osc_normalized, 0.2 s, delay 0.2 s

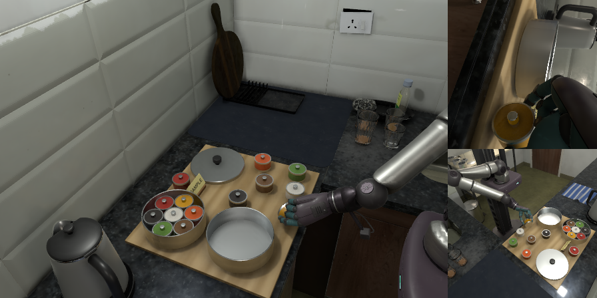R 438 -113 49, 69 -41 -60, 51 86 0, 34, tips 15 12 124, 15 80 126, 6 43 67, -9 40 60, -21 40 54. Base. Camera 267 593 834, 37 -70 -61, -90 -44 -5

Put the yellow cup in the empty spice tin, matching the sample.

[0.007, -0.005, 0.018, 0.076, 0.075, -0.015, 0.60, 0.000, 0.000, 0.000, 0.000, 0.000, 0.000, 0.000, 0.000, 0.000, 0.000, 0.000, 0.000, 0.000, 0.000, 0.000, 0.000, 0.000, 0.000]
